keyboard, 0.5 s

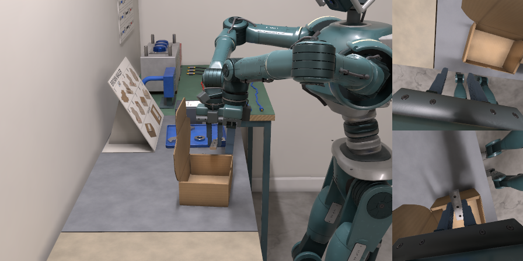R 49 613 1605, 0 100 0, 98 0 -19, 20. L 82 527 1351, -9 100 1, 11 0 99, 45. Base. Camera 727, -1 34 94, 100 2 0

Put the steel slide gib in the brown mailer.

R> a1 f8 s129 q3 x19
